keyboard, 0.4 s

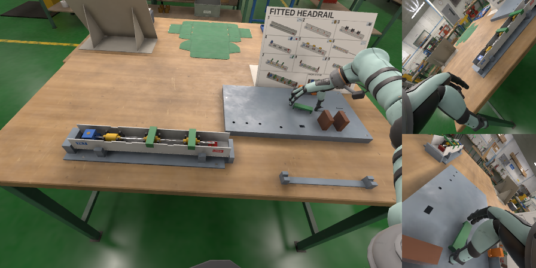R 393 443 526, 0 100 0, -93 0 38, 74, tips 13 -4 104, 20 83 105, 6 83 105. L -431 333 153, 0 100 0, -13 0 -99, 48, tips 13 2 104, 12 -80 105, 5 -36 62. Base. Head -18 42. Camera 465, 3 76 65, 100 -4 0

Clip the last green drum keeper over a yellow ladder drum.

R> f5 L> x1
